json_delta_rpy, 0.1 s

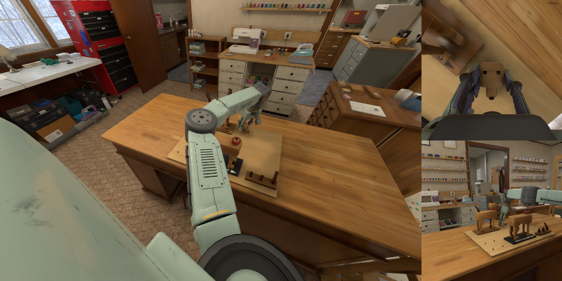R 875 241 55, 16 21 -97, 79 -61 0, 43. Base. Head 34 45. Camera 224 45 581, 59 39 -71, 56 -83 0

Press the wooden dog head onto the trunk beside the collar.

{"arm": {"position": {"x": -13.0, "y": -3.1, "z": 19.9}, "rotation": {"roll": 0.0, "pitch": 0.0, "yaw": 2.7}, "grip": 0.28}}
